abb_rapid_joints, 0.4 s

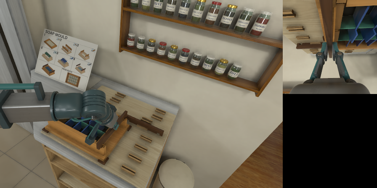R joints 54 91 90 89 25 -74 -57, 536 -519 120, 50 0 -87, 1 100 0, 11. Torso joints 615. Camera 142 -755 639, 76 26 -60, 42 -90 13
MoveAbsJ [54.3,91.1,90.0,89.4,24.8,-74.1,-57.1], vmax, fine, tool0;
g_MoveTo 11.1;
Set_torso [614.9];

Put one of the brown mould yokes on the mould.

MoveAbsJ [54.3,89.6,90.0,89.4,25.0,-72.6,-57.8], vmax, fine, tool0;
g_MoveTo 0.0;
